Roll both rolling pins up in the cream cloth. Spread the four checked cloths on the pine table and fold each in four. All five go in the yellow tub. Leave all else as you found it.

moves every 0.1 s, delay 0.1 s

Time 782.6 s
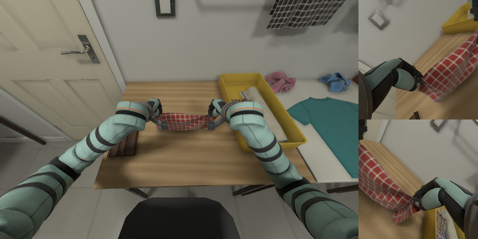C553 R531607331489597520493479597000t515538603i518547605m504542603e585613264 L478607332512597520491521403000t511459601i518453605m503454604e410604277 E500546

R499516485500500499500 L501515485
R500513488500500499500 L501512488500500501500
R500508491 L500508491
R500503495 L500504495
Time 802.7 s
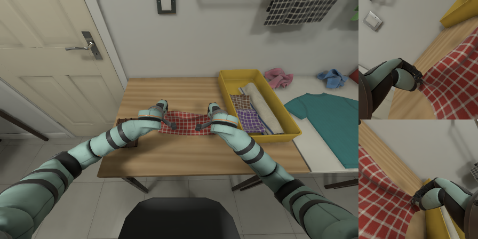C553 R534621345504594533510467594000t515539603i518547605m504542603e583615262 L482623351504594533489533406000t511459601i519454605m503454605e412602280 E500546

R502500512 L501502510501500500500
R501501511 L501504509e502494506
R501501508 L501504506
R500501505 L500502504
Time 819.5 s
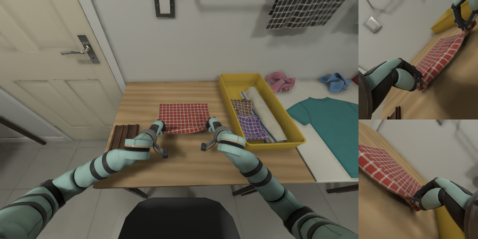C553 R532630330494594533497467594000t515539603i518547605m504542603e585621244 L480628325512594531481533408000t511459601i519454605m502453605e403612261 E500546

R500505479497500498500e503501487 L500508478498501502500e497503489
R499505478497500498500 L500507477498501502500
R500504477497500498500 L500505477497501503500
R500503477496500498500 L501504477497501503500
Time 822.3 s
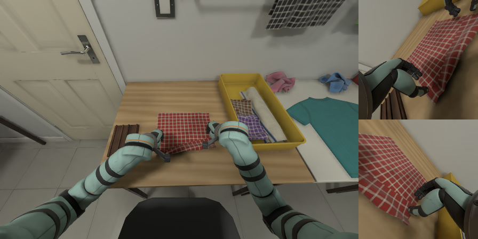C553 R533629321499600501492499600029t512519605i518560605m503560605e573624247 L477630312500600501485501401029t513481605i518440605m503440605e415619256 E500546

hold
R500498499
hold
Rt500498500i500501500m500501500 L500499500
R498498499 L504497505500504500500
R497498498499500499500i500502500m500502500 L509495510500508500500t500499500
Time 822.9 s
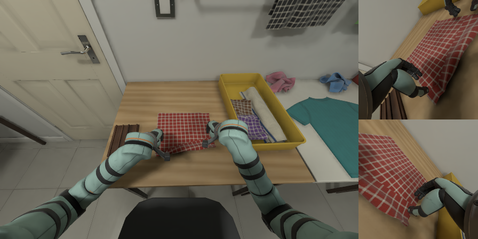C553 R533629321500600500492500600030t512518605i518561605m503561605e573624248 L477630312500600500485500401029t513482604i518440605m503439605e415619256 E500546

R496498497498499499500t501497500i500503500m500503500 L514494515501512500500i500501500m500501500
R495498496498499500500t501498500i500502500 L518494518501515500500m500502500
R495499496498499500500t500496500i500504500m500504500 L520495519500516500500t500496500i500502500m500501500
R495499496497499500500t500498500i500502500m500502500 L521495519500517500500t500499500m500502500
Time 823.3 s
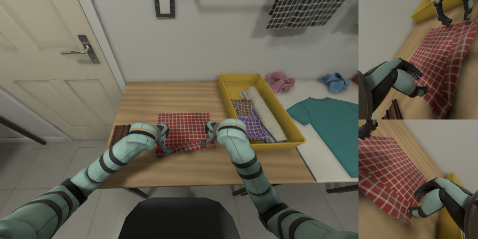C553 R531629321500600498491502600035t513516605i518563605m503563605e570624248 L483628319500600500468500405028t513481604i518440605m503440605e416615265 E500546

R495498496497499500500t500495500i500505500m500505500e497499505 L522496519500517499500t500496500i500502500
R496498496497499499500t500498500i500502500m500502500e501498508 L522498519500517499500t500499500
R496499496496499499500t500494500i500506500m500506500e500497508 L524500519501517499500t500496499i500502500
R496499497495498500500t500498500i500502500m500501500e498497508 L526500519501518499500t500501500i500499500
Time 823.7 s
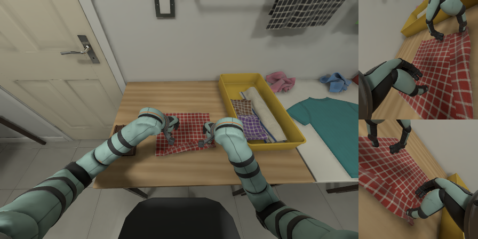C553 R529629319501600493490507599043t513512605i518567605m503568605e569624250 L492627327500600500445500417023t513478604i518442605m503442605e418609276 E500546

R497499497494498500500t500493500i500506500m500506500e499497508 L526500518500517500500t500501500i500501500m500501500
R497500496495499499500t500498500i500502500m500502500 L525502517500516500500i500499500m500499500
R497500496497499499500t500493500i500507500m500507500e502498506 L525503516501515499500t500497500i500503500m500501500
R498501496498499500500t500497500i500502500m500502500e506498506 L524504515501513499500t500501500i500501500
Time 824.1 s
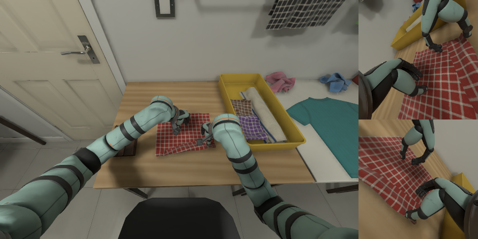C553 R527630318502599485488515598053t512507605i518572606m503572605e567623253 L504628336499600500425499434023t513478604i518443605m503442605e425603285 E500546

R499503496t500493500i500507500m500507500e505499502 L523508514500511500500t500501500
R498505495499500500500t500497500i500503500m500503500e504500498 L521512513500509500500i500499500
R498506495t500495500i500505500m501505500 L516512509501506499500
R499506497 L511510505501504499500
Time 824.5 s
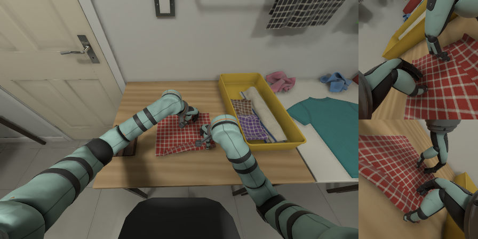C553 R526631316502599483487517598064t512501605i518578606m503578605e570622253 L514632343499600500415499448022t513478604i518444605m504443605e435599290 E500546

R499503498 L505506502
Rm500501500
hold
hold
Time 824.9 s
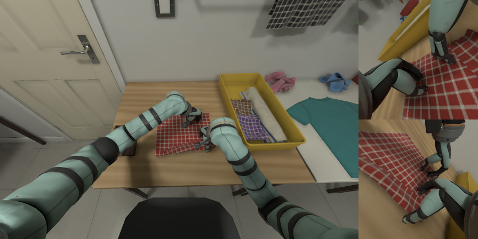C553 R526633315503598483487517598069t512498605i518581606m504580605e571623252 L517636344500600500413500451023t513478604i518443605m504443605e438599290 E500546

L500498499
hold
hold
R499498500
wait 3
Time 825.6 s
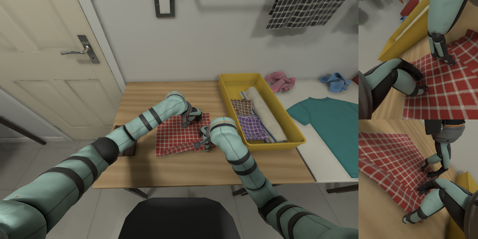C553 R526633315502598483487517598070t512498605i518581606m504580605e571623252 L517636344500600500413500451023t513478604i518443605m504443605e438599290 E500546

L499499499
L499500499
L500501499
L500502499
L500502499
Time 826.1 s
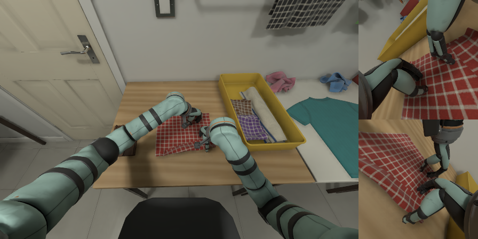C553 R526633315502598483487517598070t512498605i518581606m504580605e571623252 L517636344500600500413500451023t512479604i518443605m504443605e438599290 E500546

L500503499t500499500
hold
hold
R500501500
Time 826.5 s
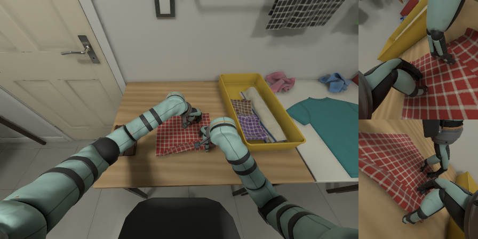C553 R526633316502598483487517598070t512498605i518581606m504580605e571623253 L517637345500600500413500451023t512479604i518443605m503443605e439599290 E500546

R500503499
R500501497 L499502499
R500499496 Lt501499501
R500499494 Lt501499501i500500501
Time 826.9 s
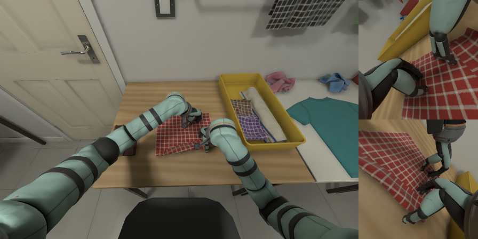C553 R526634315502598483487517598070t512498605i518581606m504580605e571623252 L517637345500600500413500451022t512478604i518443605m503443605e439599290 E500546

R501499491 L499501499
R501499489
R501498488
R501498488 Lt501499500i500500499
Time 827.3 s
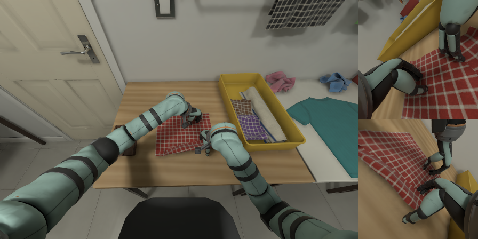C553 R526634311502599483487517598070t512498605i518581606m504581605e571624249 L517636345500600500413500451022t512478605i518443606m503443605e439599290 E500546

R501499488
R501499488
R500499489t500499500i500501500
R500499490t501500500i499500500
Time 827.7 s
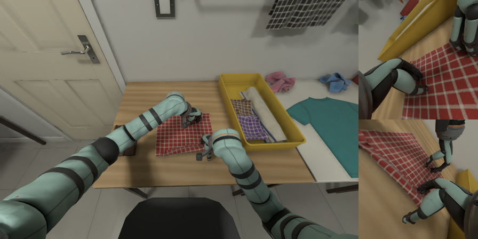C553 R527634306502599483487517598070t512498605i518581606m504581605e572625244 L517636345500600500413500451021t513477605i518444605m503443605e439599290 E500546

R501499490t500499500i500501500 Lt501500499
R501499491t500504500i500498500m500499500
R500499491t500501500i500499500
R500499490499500500500t500503500
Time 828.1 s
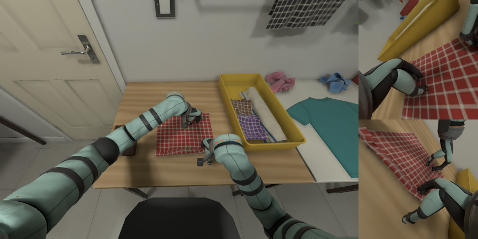C553 R527634302502599483487517598068t513499605i518580606m504580605e572625241 L517637345500600500413500451022t513478604i518444605m503443605e439599290 E500546

R501498490t500508501i500495501m500496500 L500501499t501500500
R501498490499500500500t500501500i500501500m500499500 L500502499t501498500m500501500
R500499490t500504500i500498500m500498500 Lt501494499i500503500m500502500
R500499491499500500500t500496499i500503499e501500495 Lt501491498i500505499m500503499
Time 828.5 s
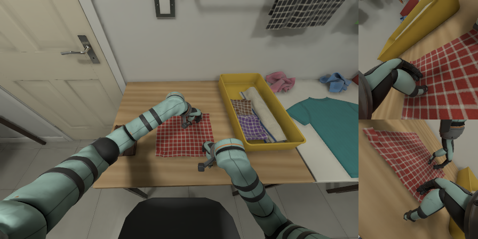C553 R527634298502598482487518597061t513504605i518578606m504578605e571626237 L517637345500600500413500451022t513478604i518444605m504444605e439599290 E500546

R501499491t500502500i500499500m500498500e501500495
R501499490t500498500m500499500e500501494 Lt500496500
R500499490499500499500t500502500i500499500e499501494 Lt500501501i500500501
R500499490t500506500i500496500m500498500 L499502499t499503501i500499501m500500501
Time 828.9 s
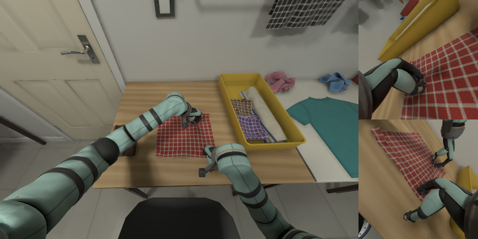C553 R527634293502598481487519597062t513503605i518578606m504577605e572626234 L517637345501600500413501451010t514470603i518448604m504446604e438599290 E500546

R500499490499500500500t500501500i500497500 L499502499
R501499491498500500500t500501500i500499500
R501498491t500506500i500496500m500496500 Lt500503501i500498501
R500499492t500498500i500502500m499500500
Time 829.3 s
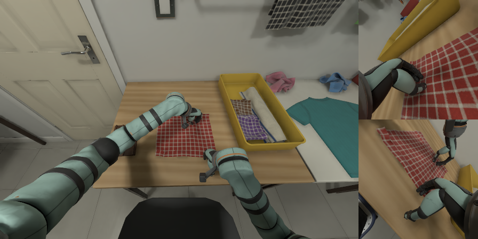C553 R528634290503598479487521597057t513505605i518576606m504575605e571627231 L517637345501600501413501451012t513472603i518448604m504447605e439599290 E500546

R500499495499500500500t500503500i500498500m500498500
Rt500496500i500500499m500501500
R500499499
L499502499
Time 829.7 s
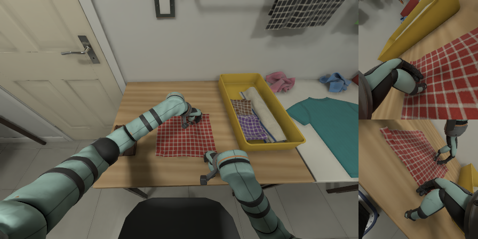C553 R528634288503597478487522597055t513506605i518574605m503574605e570627229 L517637345501600501413501451012t513472603i518448605m504446605e439599290 E500546

Ri500501500
L498501499t500503501
L498495498
L496488497500499501500
L489483494499495501500t500502500i500498500m500499500
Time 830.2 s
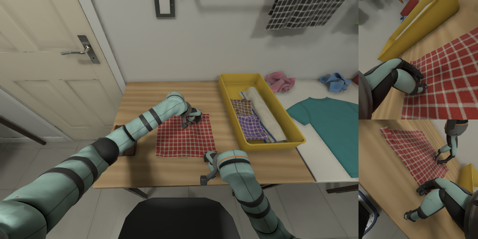C553 R528634288503597478487522597057t513505605i518575605m504574605e570627228 L517636344500600500413500451015t513474604i518447605m504446605e438599290 E500546

L481482489498490502500t500502500i500498500m500498500
L475485486498486502500t500507500i500493500m500493500
L472489485498483503500t500503500i500497500m500497500
L474492485498483503500t500507500i500494500m500494500
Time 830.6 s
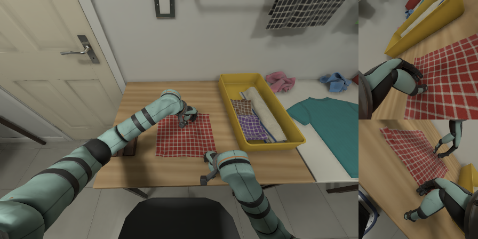C553 R528634287503597478487522597057t513505605i518575605m504574605e570627228 L509629341498600498421498439020t513477604i518444605m503444605e431600289 E500546

L477496485498484502500t500502500i500498500m500498500
L479498484497485502500t500505500i500495500m500495500
L480497484497485502500t500502500i500498500m500498500
L481497483498485501500t500505500i500495500m500495500
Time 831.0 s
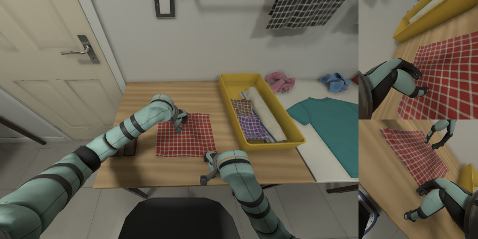C553 R528634287503597478487522597057t513505605i518575605m504574605e570627228 L499628334496600495438493421030t513482604i518439605m503439605e424603285 E500546

L481498482498486501500t500503500i500498500m500498500
L482499482498486502500t500505500i500496500m500495500
L484499481497485502500t500502500i500498500m500498500
L486499479497485501500t500505500i500495500m500495500
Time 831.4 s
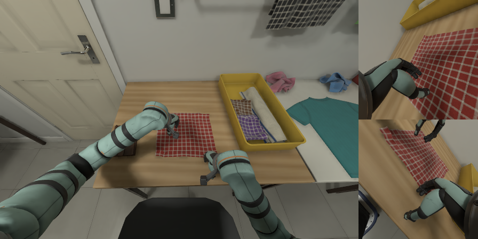C553 R528634288503597478487522597057t513505605i518575605m504574605e570627228 L490627327496600491458490410039t513486604i518435605m503435605e419606279 E500546

L487499478497486501500t500502500i500498500m500498500
L488502476497486501500t500507500i500493500m500493500
L490505475497486501500t500502500i500498500m500498500
L493506478498489501500t500507500i500493500m500494500
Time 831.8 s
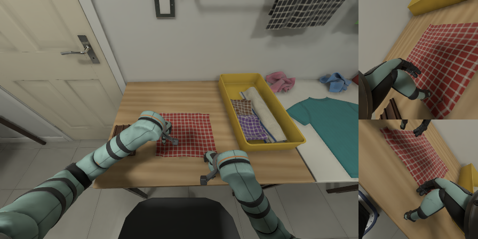C553 R528634288503597478487522597057t513505605i518575605m504574605e570627228 L484628317498599486479486403047t512490604i518431605m503430605e418611273 E500546

L496505484498492501500t500506500m500495500
L498502491
hold
hold
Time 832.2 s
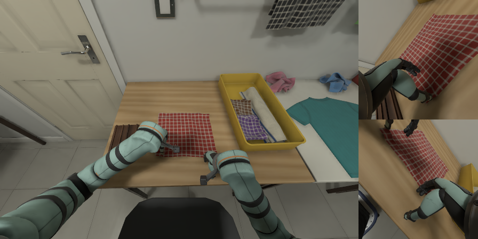C553 R528634288503597478487522597057t513505605i518575605m504574605e570627229 L482630310499599483492483402060t512497604i518424605m503424605e419615268 E500546

hold
L501500497502499500500t500497500i500502500m500502500
L502501494505498500500t500494500i500504500
L502502491507498499500t500498500i500502500m500502500
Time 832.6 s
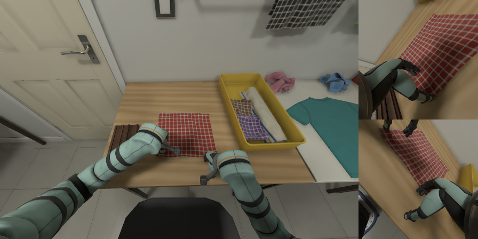C553 R528634288503597478487522597057t513505605i518575605m504574605e570627228 L482630310499599484493484402061t512498604i518424605m503424605e419615267 E500546

L502504490508497499500t500495500i500505500m500505500
L501505491509497500500t500495500i500505500m500505500
L501506492509497500500t500493500i500507500m500507500
L501507494507498500500t500496500
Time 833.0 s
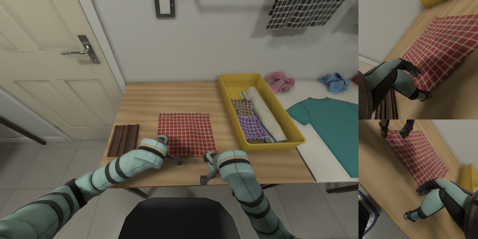C553 R528634288503597478487522597057t513505605i518575605m504574605e570627229 L483633306500600498497498400049t513491604i518430605m503429605e417617263 E500546

L501507495506499500500t500496500i500505500m500505500
L500506497504499500500t500496500i500505500m500505500
L500504498m500505500
Lt500497500m500501500
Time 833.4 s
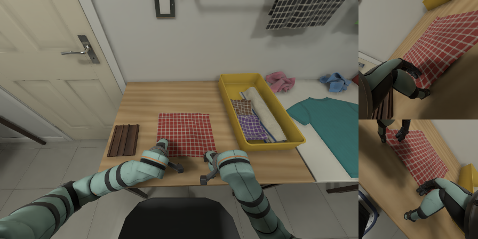C553 R528634288503597478487522597057t513505605i518575605m504574605e570627229 L483636305500600506499506400038t513486605i518437605m503435605e414617261 E500546

Lt501488498i500508498m500504499
Lt502481496i499512497m500506498
Lt501484497i499509498m500506499
Lt499507501i500494501m500498501
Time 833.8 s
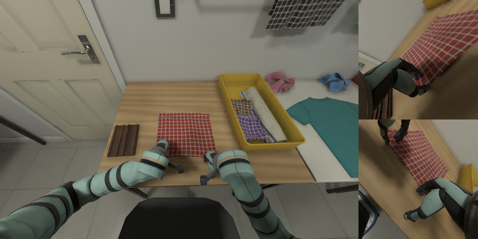C553 R528634288503597478487522597057t513505605i518575605m504574605e570627229 L483636305500600505499505400017t514473602i517446603m503441604e414617261 E500546

hold
Li501491502
hold
Lt500504501
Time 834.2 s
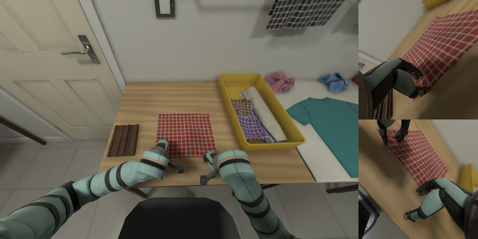C553 R528634288503597478487522597057t513505605i518575605m504574605e570627229 L483636305500600505499505400031t512481604i518438605m503438605e414617261 E500546

Lt500504501
hold
Lt501501500i500502500m500502500
L500500498t501496500i500503500m500501500
L500500497t500498500i500502500m500502500
L500500497t501497500i500502500
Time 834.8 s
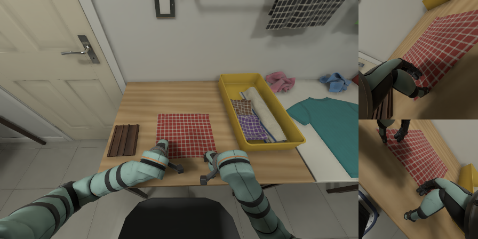C553 R528634288503597478487522597057t513505605i518575605m504574605e570627229 L483636305500600505499505400030t512482604i518440605m503439605e414617261 E500546

L500500497t501489498i499507498m500504499
L500500497t500497500i500504500m500504500
L500500497t501493498i500505499m500503499
L500499497t500502501i500498501m500500501
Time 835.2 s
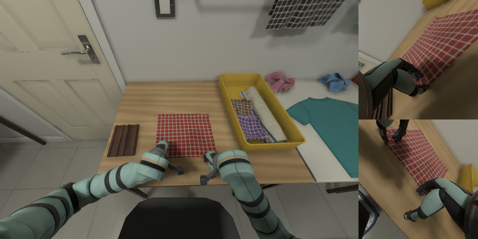C553 R528634288503597478487522597057t513505605i518575605m504574605e570627229 L483636304500600505499505400019t513475604i518444605m503442605e414617260 E500546

L500499497t500499501i500503500m500504500
L500499497
L500499497t500498501i500504500m500505500
L500499497t500501500i500501500m500501500
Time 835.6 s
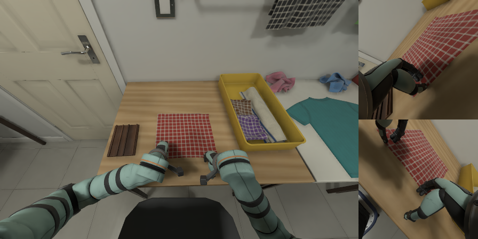C553 R528634288503597478487522597057t513505605i518575605m504574605e570627229 L483636303500600505499505400014t513473604i518447605m503446605e414617260 E500546

L500499497t501488496i500508498m500504499
Lt502477490i499516494m500508497
Lt502476489i499516493m500509496
L500498499t501485494i499510496m500506498
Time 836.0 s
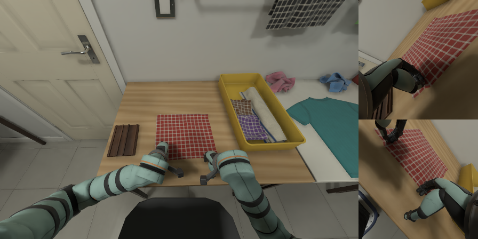C553 R528634288503597478487522597057t513505605i518575605m504574605e570627229 L483636302500600505499505400000t514463601i517453604m503452603e414618259 E500546

Lt501489496i500509497m500502500
Lt501492497i500508497m500500501
Lt500496499i500506499
Lt500499500i500504499m500500501
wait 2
Lt500497499i500505499m500501500
Lt501487494i500511496m501504498
Lt503477487i499518491m501508496
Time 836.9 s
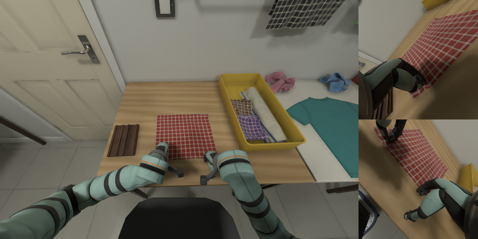C553 R528634288503597478487522597057t513505605i518575605m504574605e570627229 L483636302500600505499505400000t513463602i517453605m503454604e414618259 E500546

Lt504474485i499520490m501509496
Lt504477486i498517491
hold
Lt504478487i499518490m500509495
L500499499
Lm500510495
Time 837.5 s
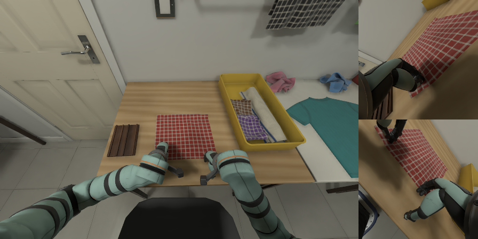C553 R528634288503597478487522597057t513505605i518575605m504574605e570627229 L483636302500600505499505400000t512458601i518456604m504454604e414618259 E500546

hold
Li499518490
hold
L500498499
L500497499
L500496499
L500495498
